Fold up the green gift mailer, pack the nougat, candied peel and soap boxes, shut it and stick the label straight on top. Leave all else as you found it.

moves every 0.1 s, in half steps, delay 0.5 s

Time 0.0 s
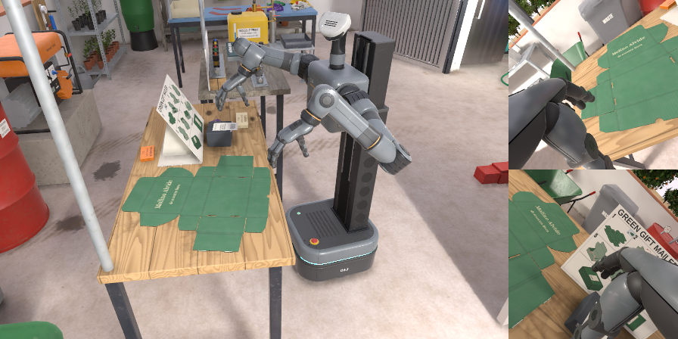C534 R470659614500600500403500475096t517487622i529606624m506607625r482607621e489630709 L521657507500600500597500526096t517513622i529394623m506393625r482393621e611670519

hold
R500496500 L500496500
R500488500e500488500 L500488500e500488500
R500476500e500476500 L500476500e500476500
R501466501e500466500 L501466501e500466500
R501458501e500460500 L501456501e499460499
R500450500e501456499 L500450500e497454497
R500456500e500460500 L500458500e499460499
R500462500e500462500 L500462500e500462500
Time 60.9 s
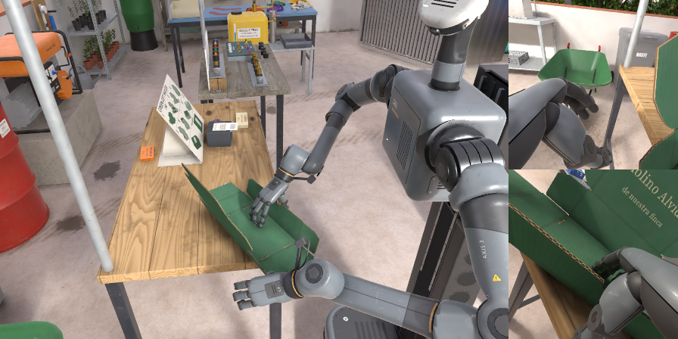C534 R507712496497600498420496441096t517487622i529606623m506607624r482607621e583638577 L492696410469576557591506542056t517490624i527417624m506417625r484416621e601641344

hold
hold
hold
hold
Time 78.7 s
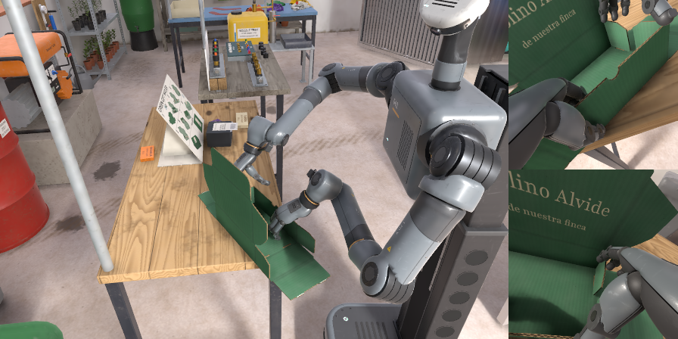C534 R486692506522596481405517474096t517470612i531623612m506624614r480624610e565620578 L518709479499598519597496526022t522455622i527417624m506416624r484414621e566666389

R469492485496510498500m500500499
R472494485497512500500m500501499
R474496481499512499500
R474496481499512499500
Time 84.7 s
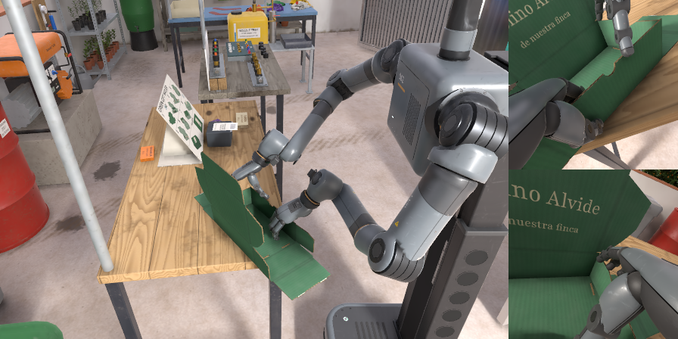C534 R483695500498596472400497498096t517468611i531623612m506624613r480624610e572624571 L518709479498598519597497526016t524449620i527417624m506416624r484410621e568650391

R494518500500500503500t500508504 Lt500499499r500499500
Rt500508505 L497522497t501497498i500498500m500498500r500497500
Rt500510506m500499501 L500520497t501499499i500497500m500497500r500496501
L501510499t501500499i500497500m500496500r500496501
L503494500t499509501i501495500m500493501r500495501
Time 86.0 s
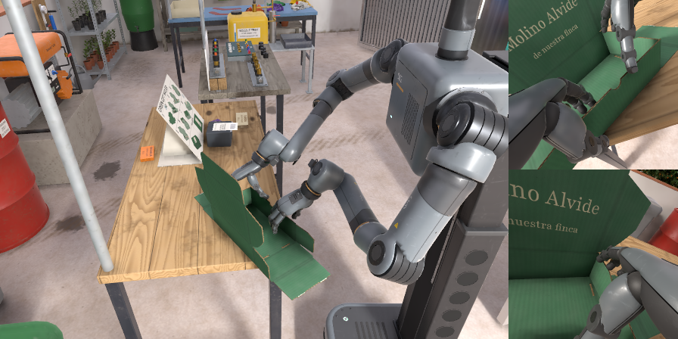C534 R483695500497596472400496498096t517467610i531623612m506625613r480624610e573624572 L520695478501598521597494525061t519483624i528406624m506404624r482396621e567649387

Rm500498501 L514502460483512502500i500505500m500504500r500504500
L502504487i500505500m500504500r500504500
Rm500498501 L497504500499502499500m500504500r500505500
R497516503501500501500 Lr500505500
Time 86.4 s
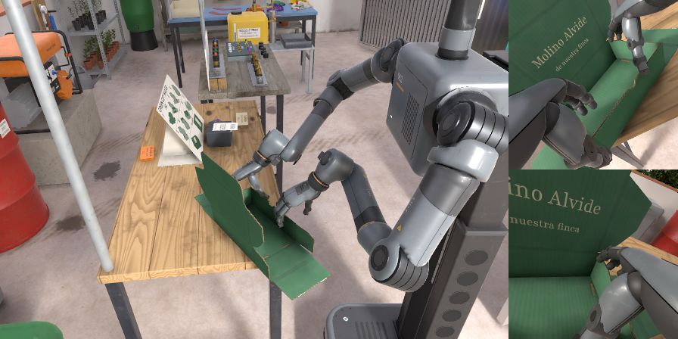C534 R483695500497596472400496496096t517468611i531623612m506625614r480624610e573623572 L524688470501599510599498516063t517489624i528410624m506408624r483402621e566646381

Rm500498501 Lr500504500
Lr500504500
Lr500504500
Lr500504500
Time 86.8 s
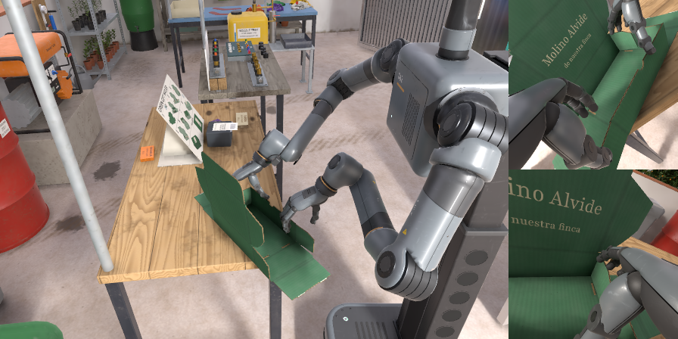C534 R483695500498596472400496495096t517469612i531623612m506624614r480624610e573623572 L527688462499600500600501508057t517490624i527416624m506415624r483408621e567643375

L496502501
L494500500
L494500500
Rm500498500
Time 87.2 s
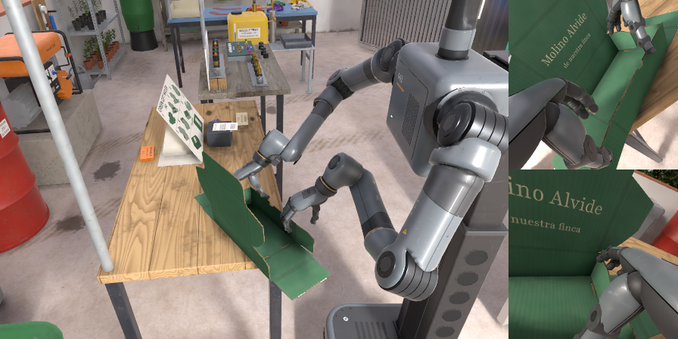C534 R483695500498596472400496495096t517469612i531623612m506624614r480624610e573623572 L527688462500600500600500508057t517490624i527417624m506416624r484414621e567643375

hold
Rt499512507
hold
R497510500m500499501 Lt500495500i499506500m500505500r501506500
R497504500 Lt500489500i499512500m500511500r501511500
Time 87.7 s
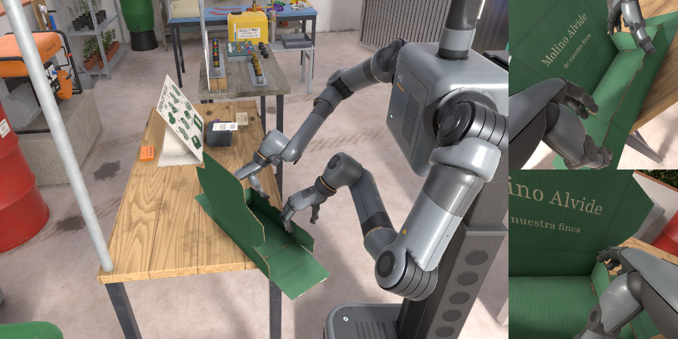C534 R483695500498596472400496495096t517469612i531623612m506624614r480624610e573623572 L527688462500600500600500508057t517490624i527417624m506416624r484416621e567643375

R496494501 Lt500497500i500501500m500501500r501506500
R494486500 Lt500487498i500506499m500503499r500505500
R500478500500498503500t500502500m500501500 Lt500498500i500504500m500504500r500503500
R506478500501496501500t501493496 Lt500498500i500504500m500504500r500503500
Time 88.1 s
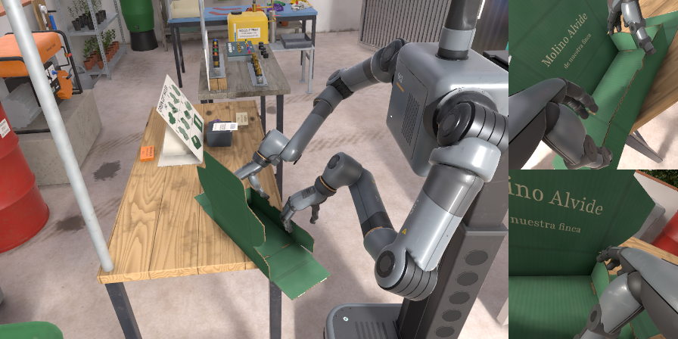C534 R484696500498596472400497495096t517469612i531623612m506624613r480624610e573623572 L527688462500600500600500508056t517489624i527417624m506416624r484416621e567643375

R513482502504490499500t501490494 Lt500501501i500502501m500504501
R521488505509482495500t501491495 L500502500t500492499i500504500m500502500r500501500
R525490507512474495500t500495497 Lt501480495i499511498m500505499
R531494507513470493500 Lt500501500i500499500m500501500
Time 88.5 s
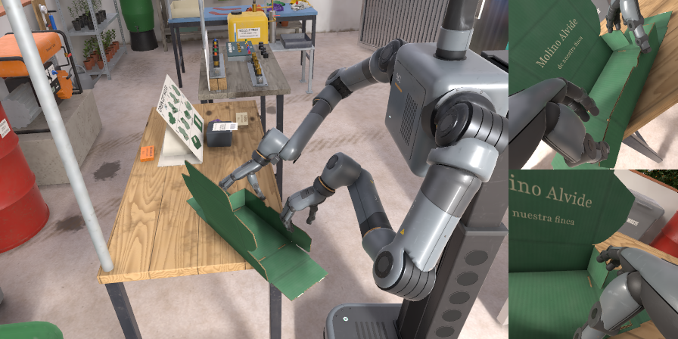C534 R483694500497596472400496495096t516480618i531623612m506623614r480624610e573623572 L526688462500600500600500508038t517478623i526425624m506423624r485426621e567643375

R535496508513470493500
R535496508513470493500
R535496508513470493500
R534496507514470495500
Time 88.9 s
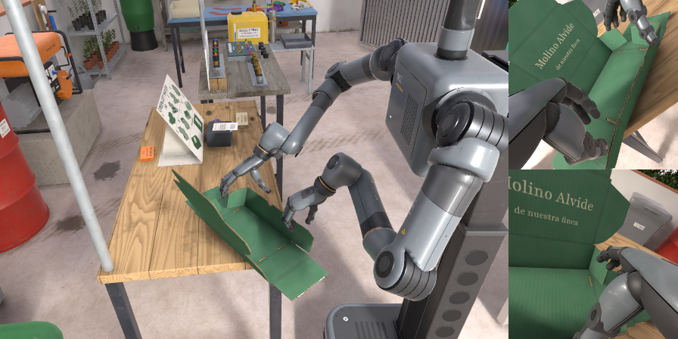C534 R486690501502597477401498485096t517471613i531623612m506624614r480624610e572618575 L526688462500600500600500508028t517474623i526430625m506428625r485428621e567643375

R527514505512476495500
R513546502
R503570500
R500576500e494542481
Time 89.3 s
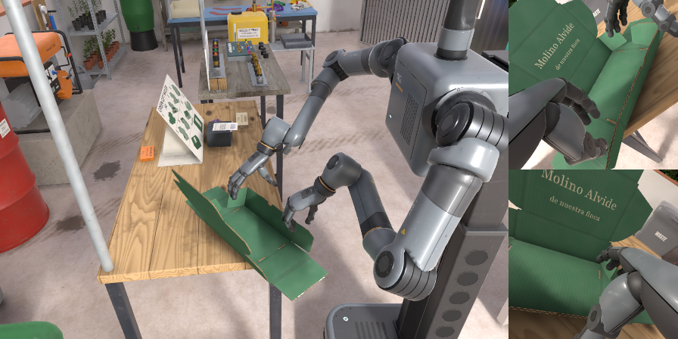C534 R494689503510599488407505463096t517470612i531623612m506624614r480624610e570608578 L526688462500600500600500508032t517477623i526428625m506428625r485428621e567643375

R500568500
R500556500
R500546500
R500536500
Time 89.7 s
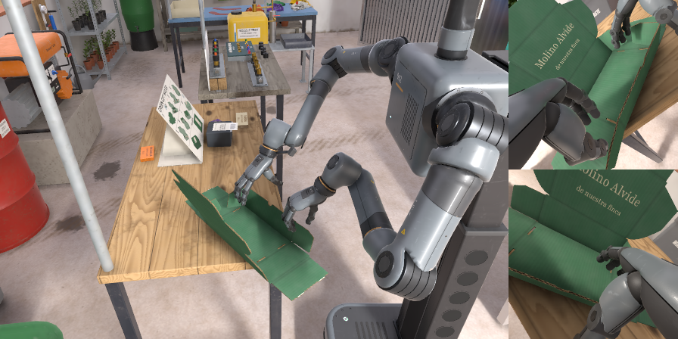C534 R498697504514599496413510451096t517469612i531623612m506624614r480624610e568608578 L526688462500600500600500508033t517478623i526428625m506428625r485428621e567643375

R500524500
R503516503
Rm500501501
R501512501
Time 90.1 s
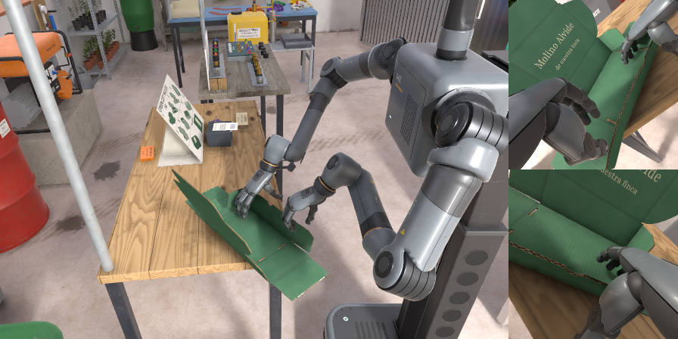C534 R499709504514599496413510451096t517469612i531623612m506624614r480624610e567614575 L526688462500600500600500508033t517478623i526428625m506428625r485428621e567643375

hold
R501504501 L500506500498494504500t500506500i500495500m500495500r500495500
R501492501 L503514500498484510500e505510517
R487484495503496492500 L503528500498480513500m500496500e508514520
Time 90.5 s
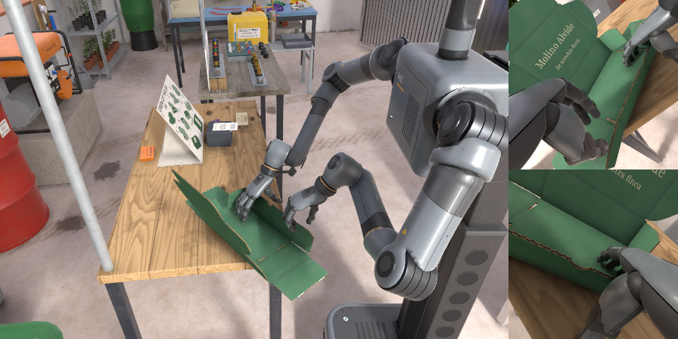C534 R498712504511599495413507451096t517469612i531623612m506624613r480624610e569617573 L527688462500600500600500508033t517478623i526428625m506428625r485428621e567643375

R464482487506488489500 L503542500498484513500e512514519
R461492484506486489500 L503556500500490508500e514512515
R478506488505492493500 L500568500e511510512
R496518496 L501558499e510506507
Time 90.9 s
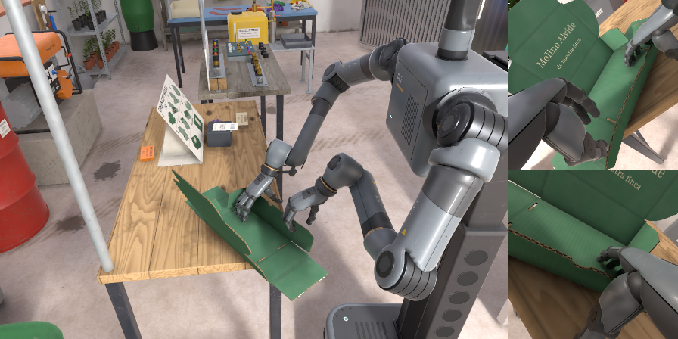C534 R499712504512599495413508451096t517469612i531623612m506625613r480624610e569618574 L527689462498600500599503511038t517480623i526425625m506426625r485425621e567644375

R501522501 L503528500500500500500
R506526503 L486502491499506501500
L460490472500514503500
R501520501 L438486462500522500500
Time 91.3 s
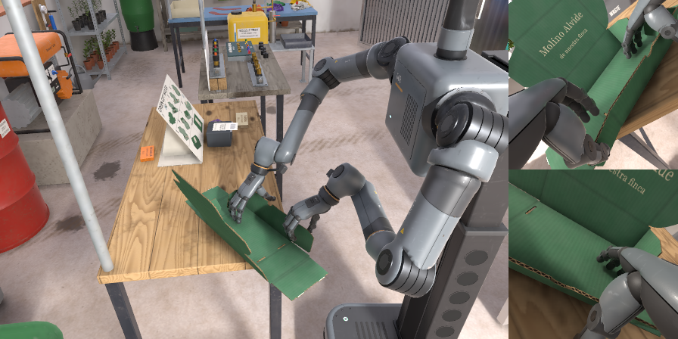C534 R493710502518598500418515446096t517469612i531623612m506625614r480624610e559612570 L527699462490599498597510521043t517483623i526423625m506423625r485423621e569647379

L428486472500528494500e462454453
Rm500499502 L427488494500530492500e454458474
L430490521501530486500e449466498
Rm500496503 L437496544498530483500t500496500e447474522
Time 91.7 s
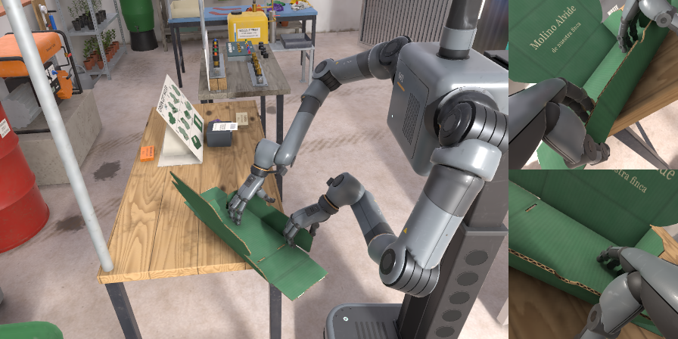C534 R492711502516599499417512445096t517469612i531623612m506625612r480624610e559614569 L526704461489599498598511518043t517483623i526423625m506423625r485423621e570647379

Rm500495504 L448500559498530483500e445480540
Rm500494504 L466506567499528482500t501496500
Rm500493504 L482510566496526481500t502495500
Rm500493505 L496512561495524483500
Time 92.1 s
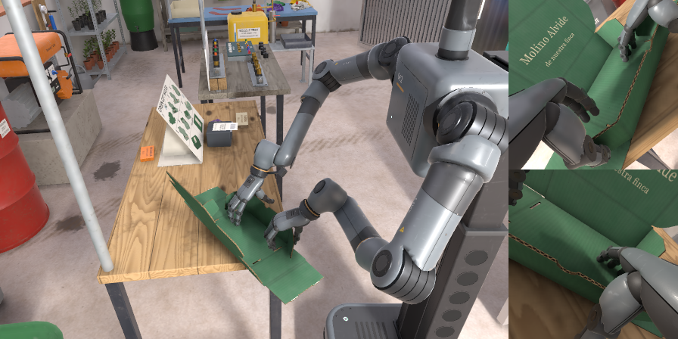C534 R492711501515599499417512445096t517469612i531623612m506627611r480624610e559614569 L510701457495600500600505495046t516486623i526423625m506423625r485423621e560637370

Rm500492505 L508514556496520484500
L507508526499508493500t502498500
Rm500492505 L498496480503492506500
Rm500491505 L495490445505480514500t505500501e523502449
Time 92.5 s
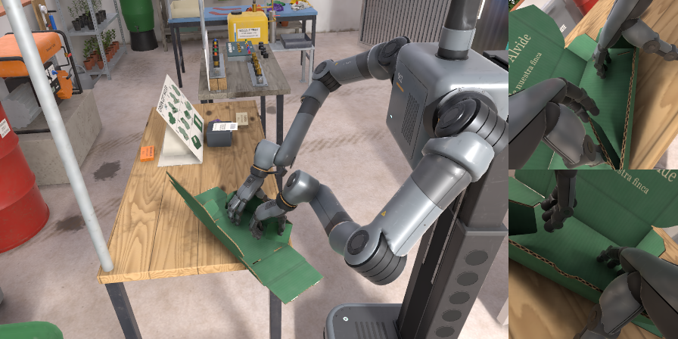C534 R492711501515599499417512445096t517469612i531623612m506627612r480624610e559614569 L503702469507600498597493476045t515484623i526423625m506423625r485423621e552634377

L500488429505474517500t503502501e534502439
Rm500491505 L511490427506474516500e543504438
Rt501501501m500490505 L521494426508474514500t500502500e551504437
L528500425511472512500t498502499e558502436
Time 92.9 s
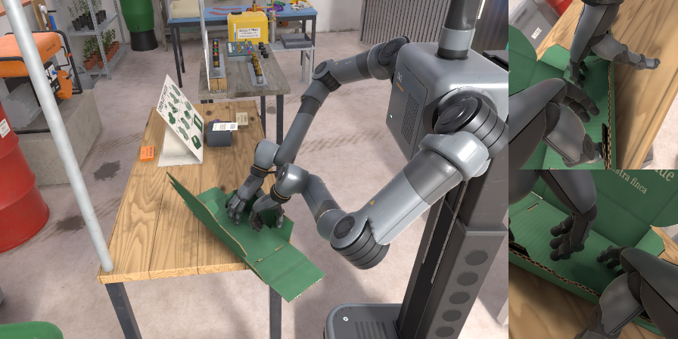C534 R492711501515599498417511445096t516469612i531623612m506627612r480624610e560614569 L504703477514599495593485467041t515480623i526423625m506423625r485423621e546633386

L529504422512472508500e562496435
Rm500490505 L527506420517474503500e566488433
L530508421521474502500e571482435
Rm500490505 L530508421521474502500e570476438
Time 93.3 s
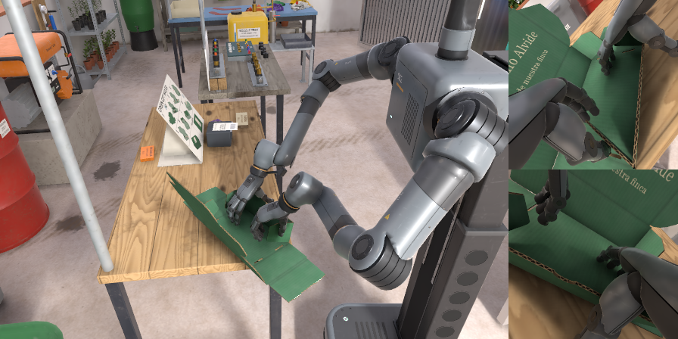C534 R491711501515599498417511445096t516469612i531623612m506626613r480624610e559614569 L505700462502600501599498483042t519482624i526423625m506423625r485423621e553634375

Rm500489505 L530510423521474502500e570472443
L522508441517480501500e554476458
Rt500500499 L510506472508490500500e526488481
hold
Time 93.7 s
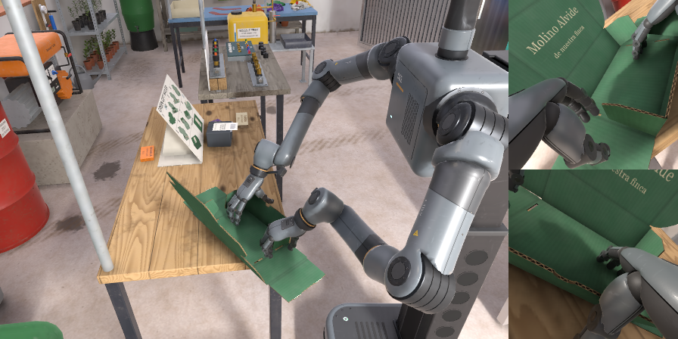C534 R491711501515599498417511445096t517470612i531623612m506625613r480624610e559614569 L511701446496599512600504503044t517484623i526423625m506423625r485423621e566633361

L497502500
Rm500489505
hold
Rt500500501 L484502477507498499500t500497500i500501500m500501500r500501500
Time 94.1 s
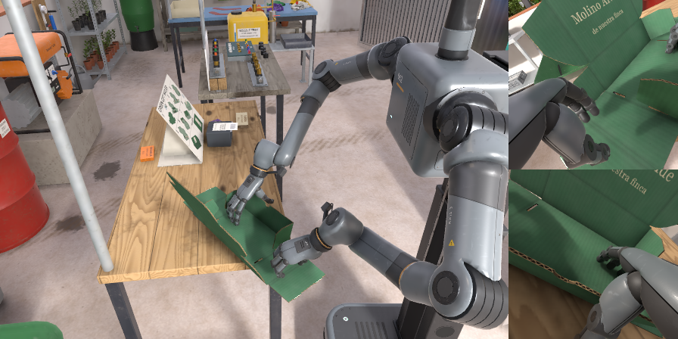C534 R491711501515599498417511445096t517469612i531623612m506625613r480624610e559614569 L517702433492597524598504519044t517484623i526423625m506423625r485423621e580628349

Rm500488506 L457502439523492498500t500493500i500504500m500502500
L434504414527490497500t500499500i500501500m500501500
L421506415523492498500e500456476
Rm500488505 L427506456513496499500
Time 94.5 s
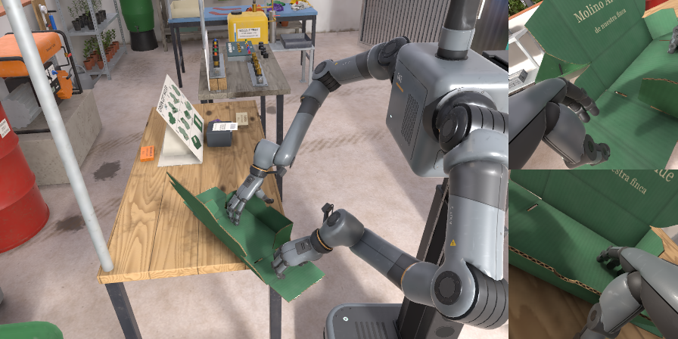C534 R491711501515599498417511445096t517469611i531623612m506625613r480624610e559614569 L517702433491597524598504520044t517484623i526423625m506423625r485423621e581627349

L448504521
Rt500501500 L479500563497502500500
L507498570491506502500
L520494566490510504500
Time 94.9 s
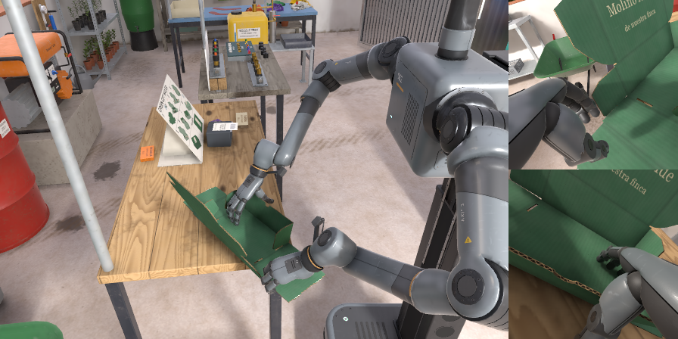C534 R491711501515599498417511445096t517469612i531623612m506625614r480624610e559614569 L508702420491592537597499525039t517480623i526425625m506425625r485424621e584621344

L522490565487512504500e476520522
L513488567484510504500e466520528
L499490569484506504500e460528539
L483494564484496504500
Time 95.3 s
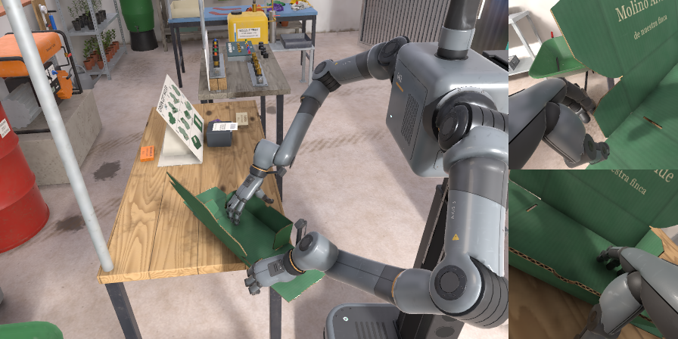C534 R491711501514599498417511445096t517469612i531623612m506624614r480624610e559614569 L499703424491591540597499524041t517482623i526425625m506424625r485424621e578622346

L471498554483486502500
L463502545484478501500i500499500
Rt500499500 L458506537483472499500
L455510528483470499500
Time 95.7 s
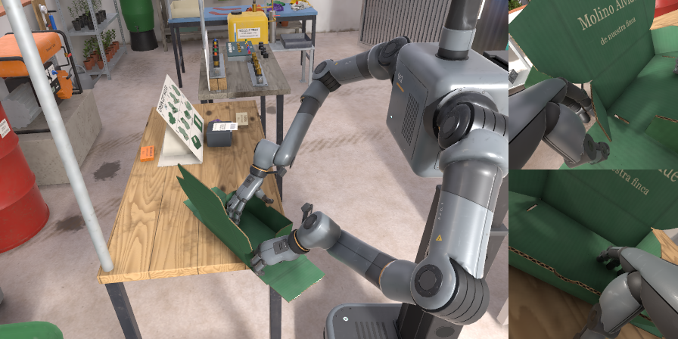C534 R491711501514599499417511445096t517470612i531623612m506624614r480624610e559614569 L503701439491595530598504517041t517482623i526425625m506424625r485424621e571628354

L453514519485470498500e463520575
L451516512485470498500
L450518511485472498500m500499500
Rm500488504 L474510507
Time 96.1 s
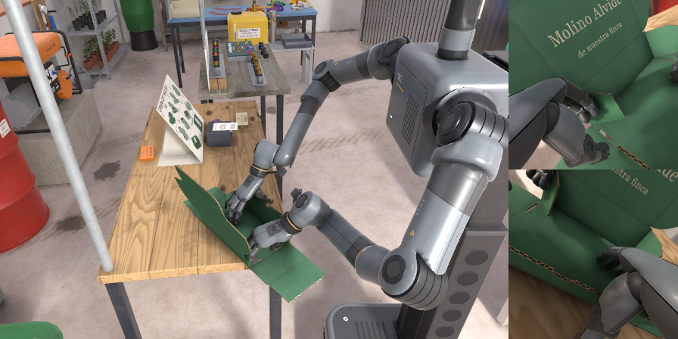C534 R491711501514599498417511445096t517470612i531623612m506624614r480624610e559614569 L497701448487597519596507529041t517482623i526425625m506424625r485424621e565635364

L511492500504508502500
L541482492514526503500
L550482484515532502500
L549478482514530501500e529472419
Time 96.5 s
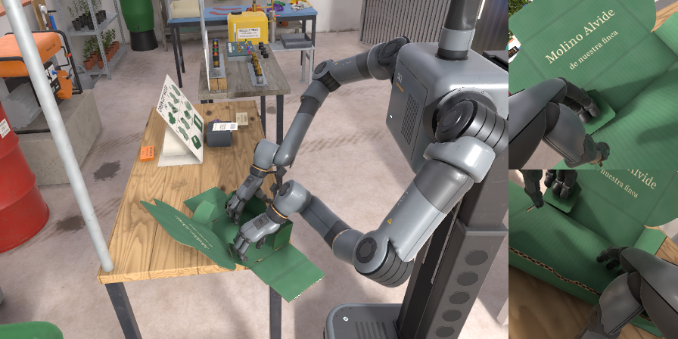C534 R491711501514599498417511445096t517469612i531623612m506624614r480624610e559614569 L486704451486599502586511550041t517482623i526424625m506425625r485424621e556641385

Rt500501500m500488505 L542468483514526501500e524466426
L532454484511520500500e521466437
L526440484504512502500e515470451
L529440481498508504500e514472460
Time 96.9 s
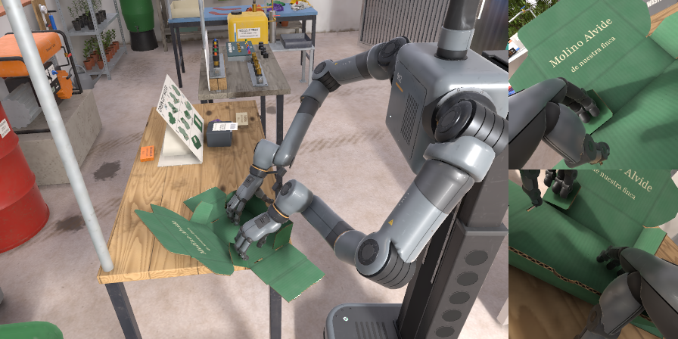C534 R491711501515599499417511445096t517469612i531623612m506624613r480624610e559614569 L492701450485598510592510539041t517482623i526424625m506424625r485424621e560640375

Rm500488506 L538452476495506510500e521476461
Rt499500500 L549474471491508517500
L562496464488512522500
L554506470489510521500
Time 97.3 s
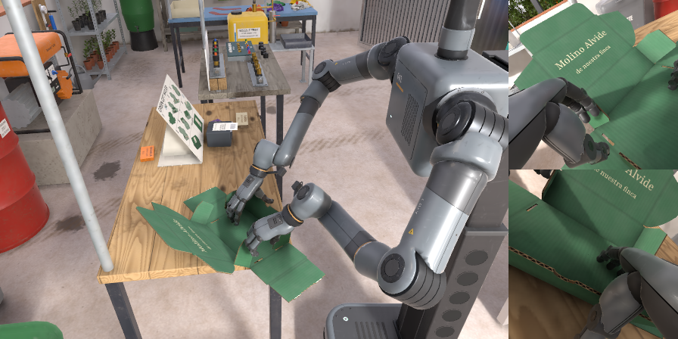C534 R491711501515599498417511445096t517469612i531623612m506624613r480624610e559614569 L500691447486597520596509525041t517482623i526424625m506424625r485424621e565633361

L527508486
L506506497
hold
Rt501500500
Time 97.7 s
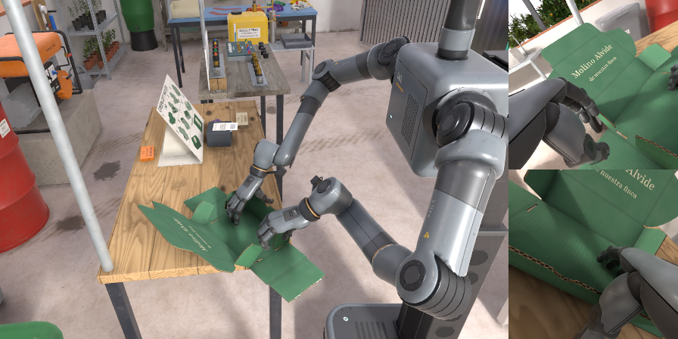C534 R491711501515599498417511445096t516470612i531623612m506624613r480624610e559614569 L510685440476596515596521518041t517482623i526424625m506424625r485424621e572628353

L473502492499496499500
L430504477497486500500e471498513
L402512473494480500500e459504524
L396522482492482497500e455510534
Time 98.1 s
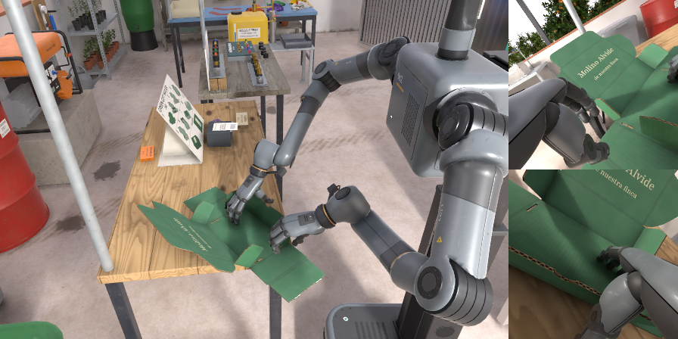C534 R491711501514599498417511445096t516469612i531623612m506624614r480624610e559614569 L514685438472595513595526515041t517482623i526424625m506424625r485424621e575628351

Rm500488505 L411534492493488495500e459514538
L434542499496492496500
L466536507497496497500
L502516517497500503500
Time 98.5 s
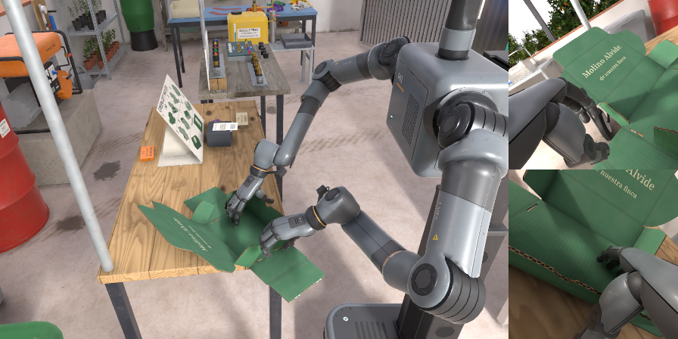C534 R491711501514599499417511445096t517469612i531623612m506625614r480624610e559614569 L505686435471595510594526521041t517482623i526424625m506424625r485424621e573628352

L527502524497500506500
L536496527498500507500
L537498528498502507500i500501500
L537502531497504508500e505514512
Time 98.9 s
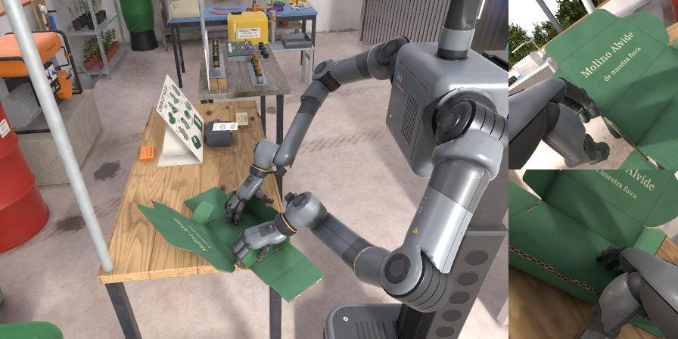C534 R491711501514599498417511445096t517469612i531623612m506624614r480624610e559614569 L488693433474596504593524529041t517482623i526424625m506424625r485424621e564630360

L536506530498504507500e504514513
L533508527498504504500i500502500e507514513
Rt499499500 L530512524500502503500e507514513
L525514518499502501500i500502500
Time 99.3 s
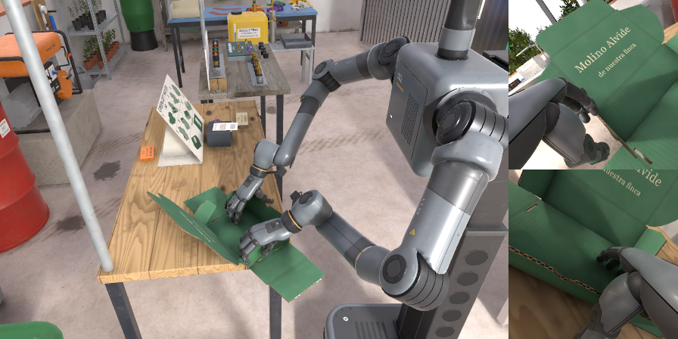C534 R491711501514599498417511445096t517469612i531623612m506624614r480624610e559614569 L493693438470595502592529528042t517482623i526423625m506424625r485424621e565634363

L515512513
Rt500500499
Rt500501500m500488504 Li500504499
L500506500
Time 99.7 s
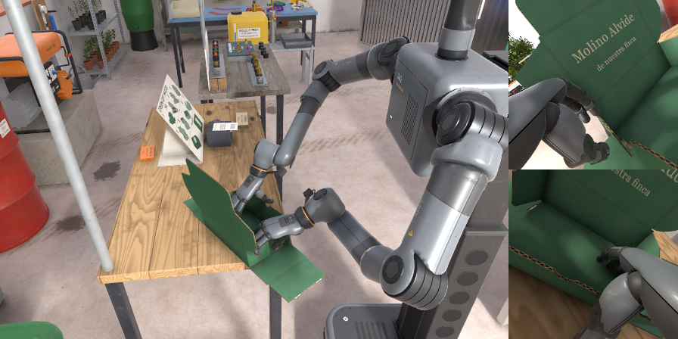C534 R491711501514599498417511445096t517469612i531623612m506624614r480624610e559614569 L501694444465594502591533525042t517482623i526423625m506424625r485424621e566637365

Li500505499
Rt501501501m500488505 L494502497i499505500
L486498491i499506500
L481494485
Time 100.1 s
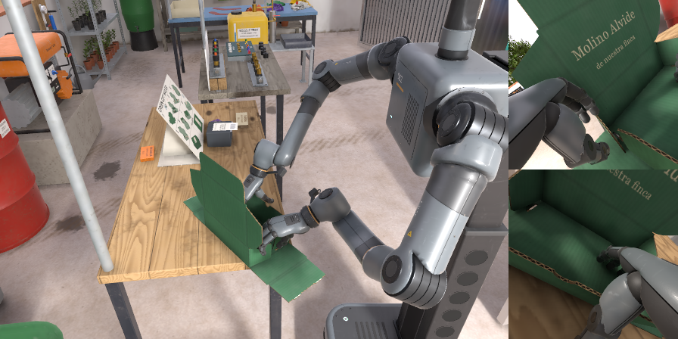C534 R491711501515599498417511445096t516469612i531623612m506624613r480624610e559614569 L504695446464593501591535524042t517482623i526422625m506424625r485424621e567639367

L477492484
L475490482500500500500
L475490482i500499500
L499488479499506501500i500497500
L538482470498516504500i500497500
